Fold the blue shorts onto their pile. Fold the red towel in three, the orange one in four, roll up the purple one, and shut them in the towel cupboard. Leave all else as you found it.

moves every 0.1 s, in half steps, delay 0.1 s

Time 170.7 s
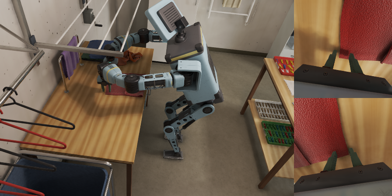C543 R446801639505600500401505512039e508732679 L442800582505600499599495488039e492732527

R500514500 L500512500
L500504500
hold
L500500500
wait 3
R498498499
hold
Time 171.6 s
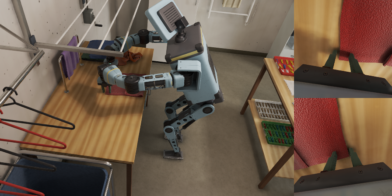C543 R446803639505600500401505512039e508734679 L442802582505600500599495488039e492734527

hold
hold
R500502500 L500502500
R500504500 L500504500
hold
hold
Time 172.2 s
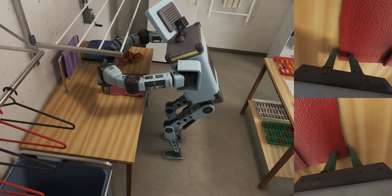C543 R446804639505600500401505512039e508734678 L442802582505600500599495488039e492734527

hold
R499502502 L500504500
R499504502
L500504500
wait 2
R500502500
R500504500
hold
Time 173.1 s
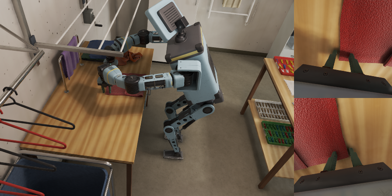C543 R446804639505600500401505512039e508734678 L442803582505600500599495488039e492734527

R500504500
hold
hold
R500504500500500500494 L500504500500502500494
hold
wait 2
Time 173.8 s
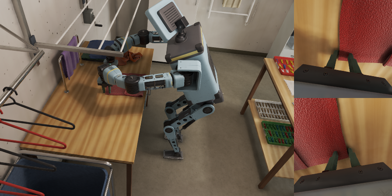C543 R446804639505600500401505512033e508734678 L442803582505600500599494487033e492734527

R500504500500500500493 L498504499499500502493
hold
hold
hold
R497504501500500500495 L498504499500500500494
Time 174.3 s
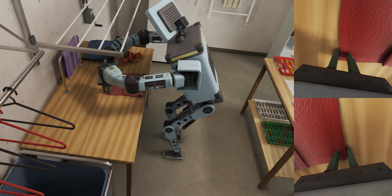C543 R446804639505600500401505512026e508734678 L442803582505600499599495487027e492734527

hold
hold
R500504500500500500493 L500504500500500500494
hold
hold
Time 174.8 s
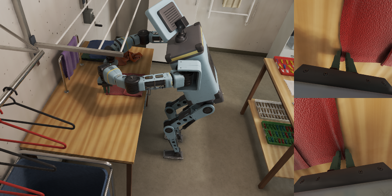C543 R446804639506600499401506512015e508734678 L442802582505600499599495487016e492734527

R499504502500500500495 L498504499500500500494
hold
hold
R499504502502500501497 L499506497500500500497
L499504497500500500497
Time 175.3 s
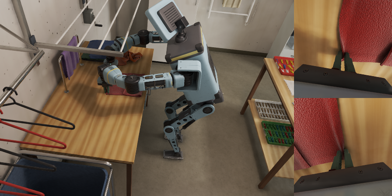C543 R446804639506600499401506512006e508734678 L442802582505600500599495487006e492734527

hold
hold
L500506500
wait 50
R501486503 L503486499
R505464503500502500500 L507466499
R508452502e502466523 L509454500500498500495
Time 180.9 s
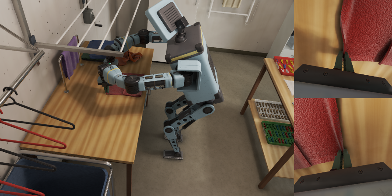C543 R446802639506600500401506512006e508734679 L443800582505600499599495487005e492734527

R512452499 L512454499
R517456501501500503500 L516458499499500502500e502472481
R524458500500500504500 L522458499498500504500
R526460501500500504500 L526460501500500504500
R527460499500500504500 L526460501500500504500
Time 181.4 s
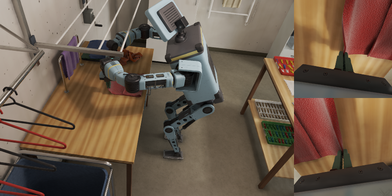C543 R451790639503600499401503513006e509726686 L447789582503600499599497488003e492727522

R527460499 L527460499500500504500
R529462500502500505500 L529462500502500505500
R530470501501500512500 L530470501502500510500
R534478498503500517500 L533478500501500516500
R536482499504500520500 L533480500501500521500e513480464
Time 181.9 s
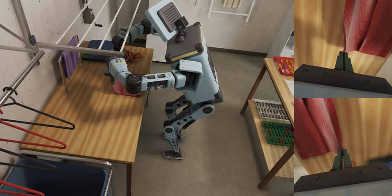C543 R458780639495600500401495513006e512720695 L455779582496600500599504488003e494722515

R536482499503500521500e520476538 L534482498503500521500
R536482499501500521500 L535480501503500521500
R534482498502500519500 L533482500501500521500
R521490499501500512500 L520488500501500512500
hold
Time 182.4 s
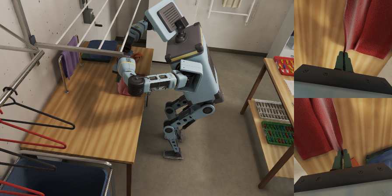C543 R468775639476597503404476512006e517715705 L464774582476597502596524488003e497718506

L498502499500500500500
L498502499
hold
B497500500
B486500500
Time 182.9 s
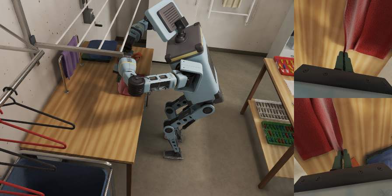C543 R468775638476597502404476512006e518715705 L464774582476597502596524489003e497718505

B471500500
B460500499
R509494500 B459500499
B468500500
B485500500
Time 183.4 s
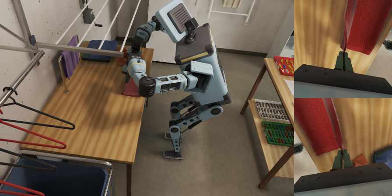C543 R486775637476597502404476512006e533715703 L482773580476597503596524488003e512718504

hold
hold
hold
hold
hold
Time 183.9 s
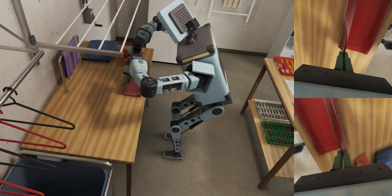C543 R486775637476597502404476512006e536715703 L483774580476597502596524488003e516718503

hold
hold
hold
R515506501503500512500 L515504501500500513500
R530512501506500525500 L529510500503500526500
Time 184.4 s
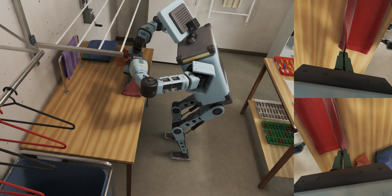C543 R487775636475597503404475512006e537715703 L483774580475597502596525488003e516718503

R537514502505500531500 L537512502503500530500
R535512501503500530500 L537514502504500529500
R532520502504500524500 L532520502504500524500
R531528499502500519500 L530526501502500519500
R531532499503500517500 L529530498500500518500
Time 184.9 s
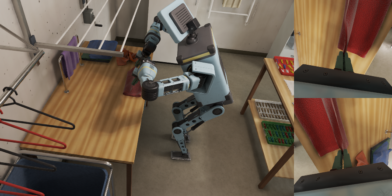C543 R496780636452587506413451510006e539716707 L492778580452588506587548490003e517721500

R531530499503500517500 L531530499500500518500
R531528499503500517500 L531530499501500516500
R530530501501500516500 L531530499503500517500e496522509
R525534499502500514500e493524488 L527532499501500516500
R522538499502500514500 L522536499502500514500
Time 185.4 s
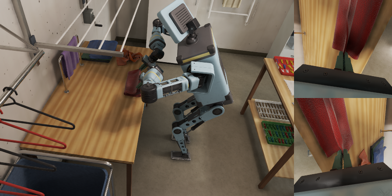C543 R505788636439579507422438510006e538723707 L501787579439579507578562491003e517727501

R519538498502500514500 L520540500500500513500
R518538500503500512500 L518538500500500513500
R512522499501500507500 L511522501
R504508500
hold
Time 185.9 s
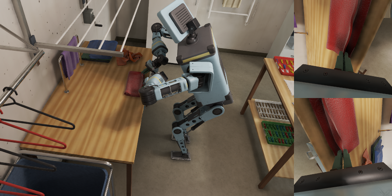C543 R509796636431572508428431509006e537731704 L505795579431572508572569492003e516736505

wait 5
R502500501
R507502499500500496500 L505502498500502496500
R514504498498500490500 L512504499500502491500
R516504499498500486500 L513504500499500488500
R513504500500500487504 L512504499500500487510
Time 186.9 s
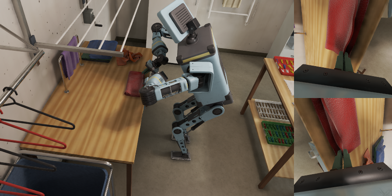C543 R510796636434575508426433509006e537731704 L506795579434575508574567491003e516735504

R509502500500500491500 L507502499499500488507
R505502498498500495509 L505502498499500493506
R503500499498500495500 L503500499500500496500
R504498500499500493504 L503498499499500493510
R512490499499500484500 L510490498499500484500
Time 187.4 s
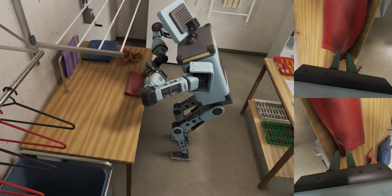C543 R513797635440580507421440510018e538730705 L508796579441580508579560490018e517735503

R521484497497500474506e503472508 L519482498497500474505
R526478497497500468500 L523478498497500470500
R523474498497500468503 L521476499497500470504
R505462498496500471500 L502462501496500471500
R487448500496500476504 L483448503497500474504e501454494
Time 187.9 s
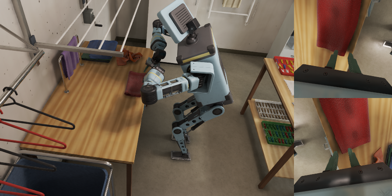C543 R518792635460591505409460511031e539724707 L512791578460591505591541489032e517729501

R477440502497500479500 L473442505498500477500e501454498
R475440501497500479505 L473442505499500479504e501462498
R474440503498500477500 L473440505499500479500
R476444504497500479500 L476444504499500479500
R486466502497500488500 L486466502498500486500
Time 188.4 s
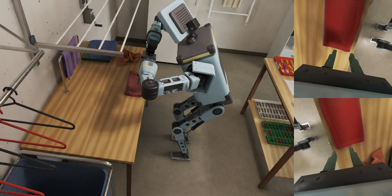C543 R512777635480598503403480512040e540715709 L506776579480598503597520488040e517719500

R496490500500500496500
L500500500
L500500500
hold
hold
hold
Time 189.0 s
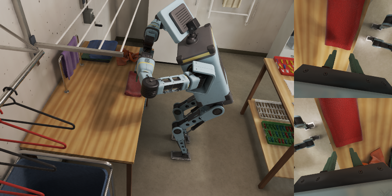C543 R510773636486599502402486512040e540713709 L504771580486599502598514488040e517717501

R500502500
hold
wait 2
R465500503499494497500 L473504510501496498500
R430502507501490494500 L449506518500490496500
R416504509500488491500e483502474 L439508522499488493500
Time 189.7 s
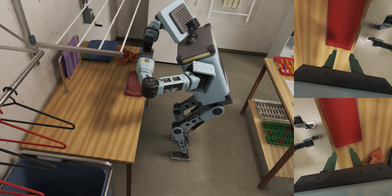C543 R507773636487599501401487510040e540714708 L503771581487599502598514489040e516717502

R418502510499488493500 L439506522500488491500
R421500509500488496500 L439506522501488494500
R421502509501488494500 L439504522501488494500e487498542
R419502508499488493500 L439506522501488494500
R417502507499488493500 L439506522501486494500
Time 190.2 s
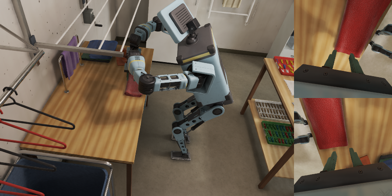C543 R485774639494600501400494499040e535715700 L486773587494600501600506500040e512719513

R419504508501488494500 L441508521499488493500
R424502506500488496500 L444504520498490495500
R454502505 L465504512499492497500
R483500503500498500500
L500498500
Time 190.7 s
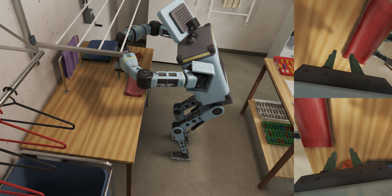C543 R466775641500600500401500489040e529718686 L472775592500600499599500510040e510720525

hold
hold
hold
hold
L497500501
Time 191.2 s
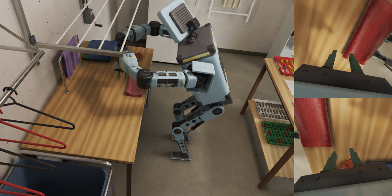C543 R466774641500600500401500489040e529718686 L472775592500600500599500511040e510720525

hold
hold
hold
B500499500
B501497500
B502493500
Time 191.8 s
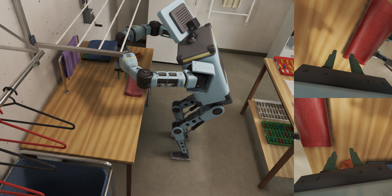C543 R466774641500600500401500489040e529718686 L471775593500600500599500511040e510720525

B503489500
B503485500
B504481500
B505478500
B506475500
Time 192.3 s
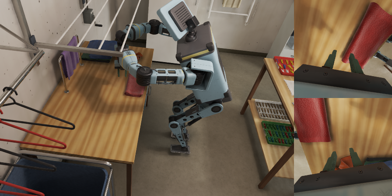C543 R465774649500600500401500489040e528718693 L471775600500600500599500511040e509720532

R500502500 B506472500
B507469500
B508467501
B508466501
B508464500
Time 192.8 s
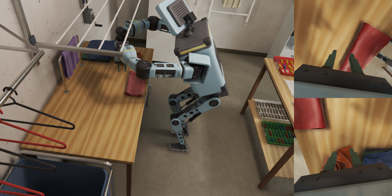C543 R463775665500600500401500489040e526718709 L469775617500600500599500511040e508720548

B508463500
L502500501 B509462500
B509461500
B509461500
B508462500
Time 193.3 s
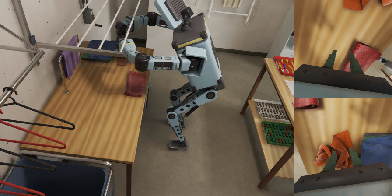C543 R461775686500600500401500489040e524718729 L467775638500600500599500511040e506720568

B508463500
B508463501
B508465501
B508467500
B507469500
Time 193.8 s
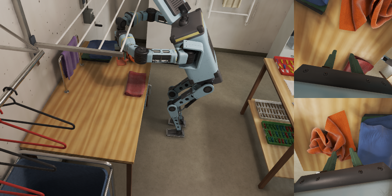C543 R459775706500600500401500489040e522718750 L465775658500600500599500511040e504720589

B507471500
B506474500
B505477500
B504481500
B504485500
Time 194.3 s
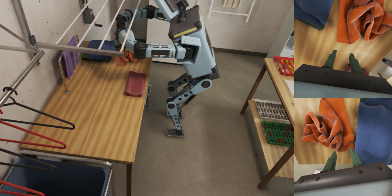C543 R458775721500600500401500489040e521718765 L464775673500600500599500511040e502720604

B503488500
B502491500
hold
hold
hold
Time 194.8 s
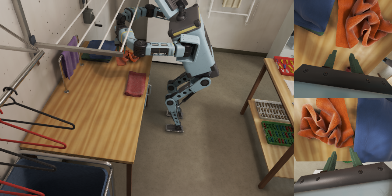C543 R457775726500600500401500489040e520718771 L463775678500600499599500511040e502720610

hold
hold
hold
hold
hold
R488528506498498510484 L488530501502496496500
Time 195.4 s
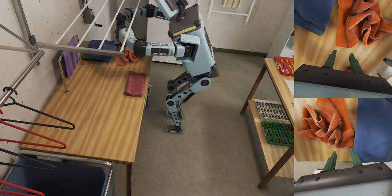C543 R457775726500600500401500489040e520718771 L463775677500600500599500511040e502720610

R476558513498494519469 L477558502501492494500
R472574518496494522500 L472572502502492492500
R473568514496494522500 L474568503501494494500
R485572508 L486570502502496496500
R496574503500500504500e501532498 L496566500500498500500
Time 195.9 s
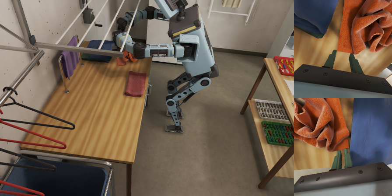C543 R452788729485599497402485485009e522726777 L458788678505600501599495516040e501728615

R498558499 L499550497
R498534499 L501532498e501508503
R500524500 L500522500
R502520501 L500520500
R502514501 L500516500
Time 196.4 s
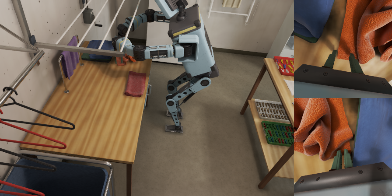C543 R452801729483598497403483485009e522732776 L457800678505600501598495517040e502734617

hold
L500500500500500500497
L500500500500500500509
L500500500
hold
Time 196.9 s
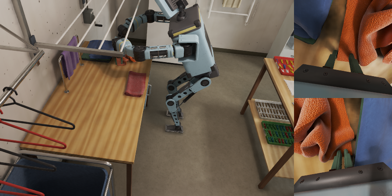C543 R452803729483599497403483485009e522733775 L457802678505600501598495517039e502735617

hold
hold
R498504499 L500502500
L500504500
R500504500
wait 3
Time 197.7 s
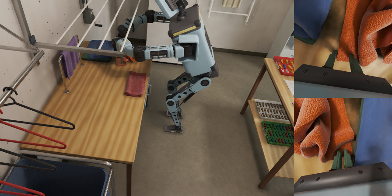C543 R452804729483599497403483485009e522733775 L457802678505600501598495517039e502735617

R508502502
R516502503
R521502503
R522502504
R522502506500498500500
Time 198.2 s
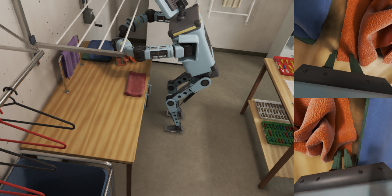C543 R455804729483598497403483485009e523733778 L457803678505600501598495517039e502735617

R517502506500498500511
R506502501501500498500
R496502498501500498520
R490502498500500496500
R489502499500500496511
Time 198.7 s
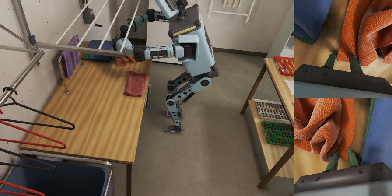C543 R457803730484599497403483484030e524733780 L457803678505600501598495517039e502735617

R487502499
R490502498502500496500
R492504498501500487500
R495508497503500479500
R496508498505500476500
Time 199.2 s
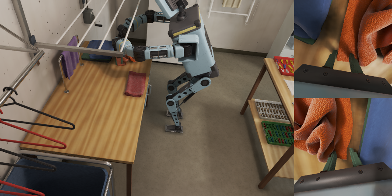C543 R455804730492600498402491484040e522733775 L457803678505600501598495517039e502735617

R498506499504500478500
R499504497502500486500
hold
R500502500
hold
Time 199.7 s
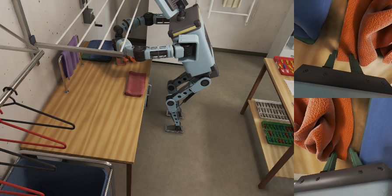C543 R455804729505600501401505484040e519734764 L457802678505600501598495517039e502735617

R500502500500500500492 L500502500500500500492
hold
hold
hold
R498502499499500502495 L498502499500500500496
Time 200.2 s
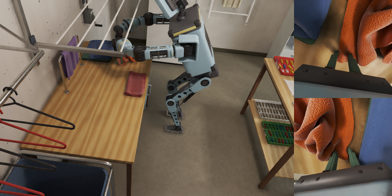C543 R455804729505600501401505484032e519734764 L457802678505600501598495517031e502735617

hold
R499502502500500500500
hold
R500502500500500500494 L498502499500500500493
hold
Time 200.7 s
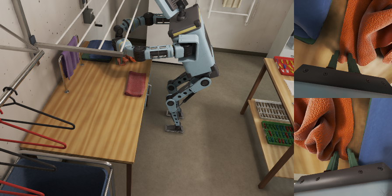C543 R455804729505600501401505484022e519734764 L457802678506600501598494517022e502735617

hold
hold
R497502501500500500494 L500502500499500502495
hold
hold
hold
